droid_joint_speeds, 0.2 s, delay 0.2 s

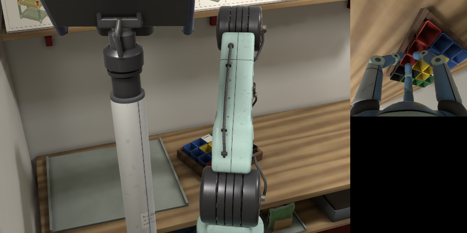R joints 34 37 109 14 27 -59, 408 -264 80, 9 1 -100, 97 24 9, 24, tips 0 -20 147, 17 10 146, -17 9 146. Torso joints 306. Base. Camera -593 375 996, 77 -33 -55, -40 -92 -1

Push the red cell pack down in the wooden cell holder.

[0.00, -0.01, 0.01, 0.00, 0.00, 0.00, 0.83, 0.000, 0.000, 0.000, 0.000, 0.000, 0.000, 0.000, 0.000, 0.000, 0.000, 0.000, 0.000, 0.00]
